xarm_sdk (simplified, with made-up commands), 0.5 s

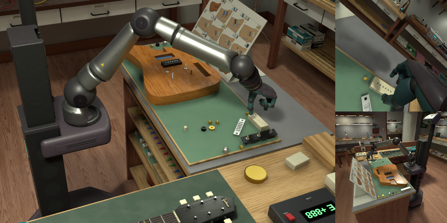R 643 -280 934, -1 0 -100, 100 4 -1, 30, tips 15 16 125, 15 78 126, 6 44 74, -10 41 66, -21 39 60. Base. Camera -184 -1321 1831, 33 74 -58, 92 -39 2
arm.set_servo_cartesian([642.5, -279.6, 933.6, -179.7, 0.0, 92.0])
arm.set_gripper_position(266)
arm.move_thumb(15.3, 15.8, 124.7)
arm.move_index(15.4, 78.0, 125.6)
arm.move_middle(6.0, 43.6, 73.9)
arm.move_ring(-9.6, 40.6, 65.6)
arm.move_little(-21.1, 39.3, 59.9)
base.move(0.0, 0.0, 0.0)

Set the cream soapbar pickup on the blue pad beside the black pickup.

arm.set_servo_cartesian([645.8, -286.2, 930.3, -179.9, 0.2, 91.5])
arm.set_gripper_position(269)
arm.move_thumb(15.4, 15.9, 124.7)
arm.move_index(15.5, 77.9, 125.6)
arm.move_middle(6.5, 43.3, 73.7)
arm.move_ring(-9.6, 40.6, 65.5)
arm.move_little(-21.6, 39.3, 59.3)
base.move(-0.1, 0.0, 0.0)
